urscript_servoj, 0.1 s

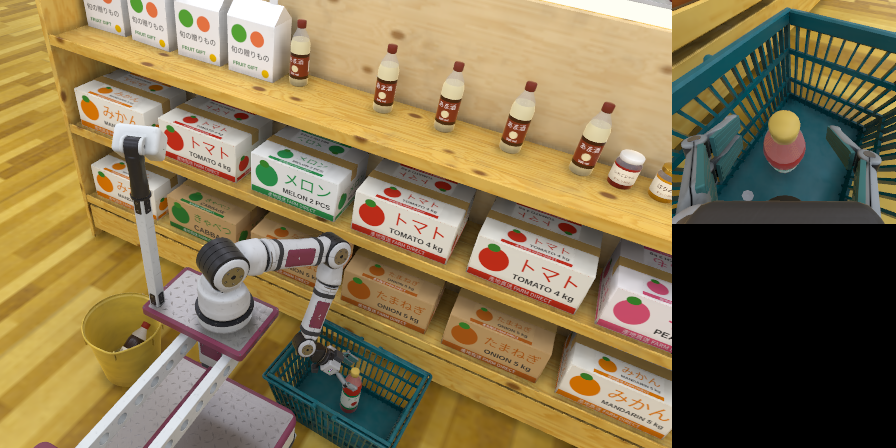R joints 27 101 -11 107 21 -69 27, 645 -347 207, 35 -68 -65, -89 -46 -1, 102. Torso joints 102. Camera -493 -658 1821, 73 29 -62, 44 -89 10
servoj([0.4753, 1.7650, -0.1954, 1.8613, 0.3638, -1.2085, 0.4731])
rq_move(39)
set_torso([0.102])

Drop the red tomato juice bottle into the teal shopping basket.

servoj([0.4617, 1.6489, -0.2068, 2.0183, 0.3447, -1.2457, 0.4952])
